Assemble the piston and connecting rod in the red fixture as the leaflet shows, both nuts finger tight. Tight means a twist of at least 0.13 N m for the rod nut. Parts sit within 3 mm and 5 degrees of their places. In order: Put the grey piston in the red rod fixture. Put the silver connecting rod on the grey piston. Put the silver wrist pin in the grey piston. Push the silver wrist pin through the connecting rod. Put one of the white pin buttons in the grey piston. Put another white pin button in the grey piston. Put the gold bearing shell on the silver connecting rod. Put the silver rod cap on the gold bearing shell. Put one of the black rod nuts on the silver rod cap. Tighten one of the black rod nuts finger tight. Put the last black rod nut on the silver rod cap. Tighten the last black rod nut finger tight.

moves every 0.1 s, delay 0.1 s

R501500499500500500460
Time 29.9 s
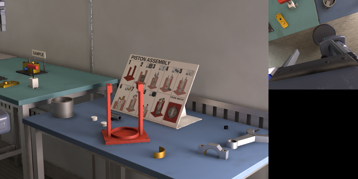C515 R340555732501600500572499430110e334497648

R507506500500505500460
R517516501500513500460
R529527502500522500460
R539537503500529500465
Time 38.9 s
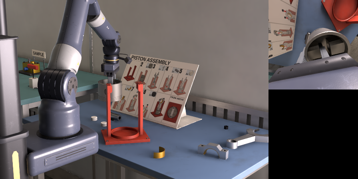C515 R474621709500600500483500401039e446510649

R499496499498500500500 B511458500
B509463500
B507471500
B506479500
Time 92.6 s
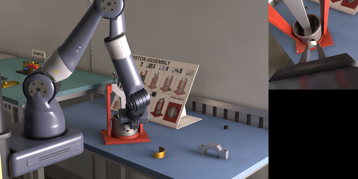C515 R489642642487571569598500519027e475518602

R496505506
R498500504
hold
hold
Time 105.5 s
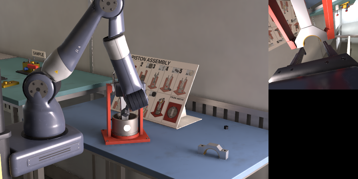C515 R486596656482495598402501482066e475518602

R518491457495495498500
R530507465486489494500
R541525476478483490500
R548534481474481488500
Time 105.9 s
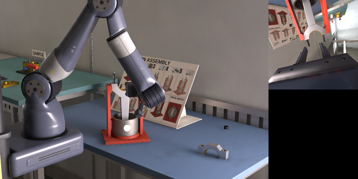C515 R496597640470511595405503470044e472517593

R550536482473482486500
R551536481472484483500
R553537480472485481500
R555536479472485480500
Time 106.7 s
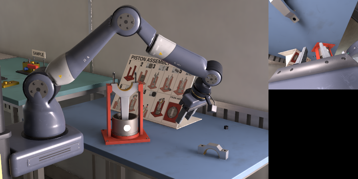C515 R542628620467588535431503427044e488532601

R556529481478489474500
R544521485483491479500
R531514489488494484500
R517508495493497490500
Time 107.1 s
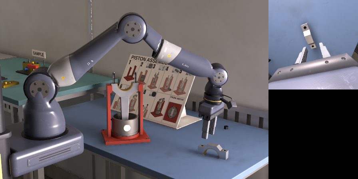C515 R563639612494600504444500417044e493539607

hold
hold
hold
hold
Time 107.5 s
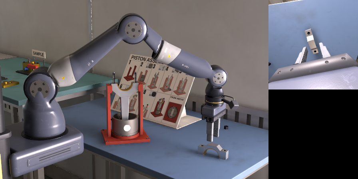C515 R566640611500600500445500417044e493539608

R501511502500499500500
R502522503500498500500
R501527502
R500522501
R499514500
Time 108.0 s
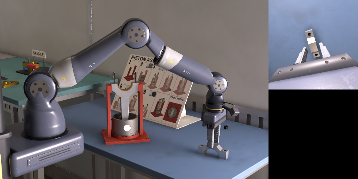C515 R567648612500600500446500416044e496544608

hold
hold
R498499500500500500460
R499499500500500500460
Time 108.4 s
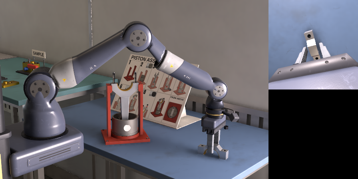C515 R567652612500600500446500416044e497546609

R499499500500500500460
hold
hold
hold
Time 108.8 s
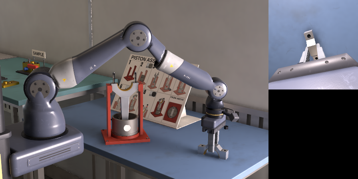C515 R567652612500600500446500416025e497546609

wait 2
R498486500
R496472501499499500500
R486461506498497501500
R473458512497495504500
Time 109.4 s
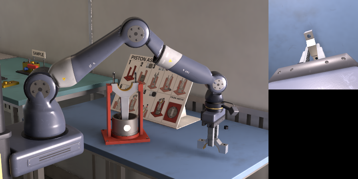C515 R566644612500600499447499415025e495543609

R463457517497493505500
R457460519497491505500
R453461520497490505500
R452460520498490504500
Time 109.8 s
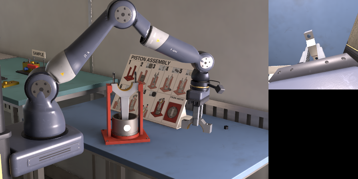C515 R550627620494600494458492410025e484527613

R452460519499490503500
R453461518500490503500
R453462519501489503500
R452462520501489502500
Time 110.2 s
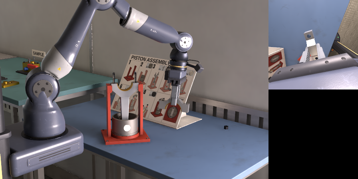C515 R530610629491599492472489404025e466512616

R452462521502488501500
R453463521502487500500
R453463522503487499500
R453464524504486498500
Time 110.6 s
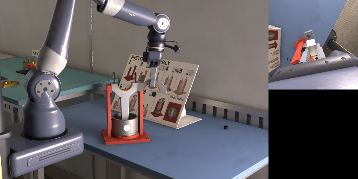C515 R509595638492599492490492401025e446502615

R454466525505485497500
R457469526505484497500
R466476522504487497500
R476483517503490497500
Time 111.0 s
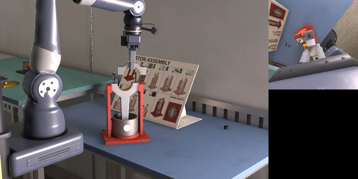C515 R491581649498600498512498401025e426497609

R488491508502494499500
hold
hold
hold
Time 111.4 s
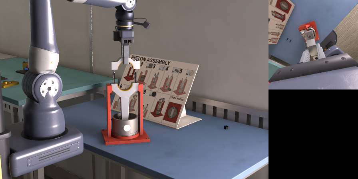C515 R486578652500600500519500402025e420496606

R500499500
hold
R499502506
R498506517
R497509522
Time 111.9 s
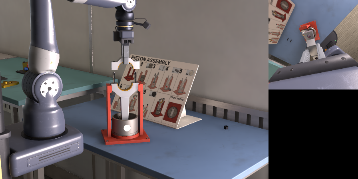C515 R486579654500600500519500402025e420497607

R497510518
R498508511500500500500
R499505504
R500503500
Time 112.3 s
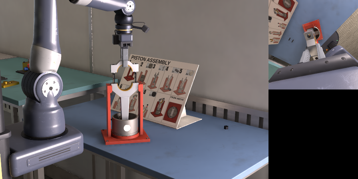C515 R485583661500600499519499402025e424497610

R500503499
R500506499
R500512499
R500516499
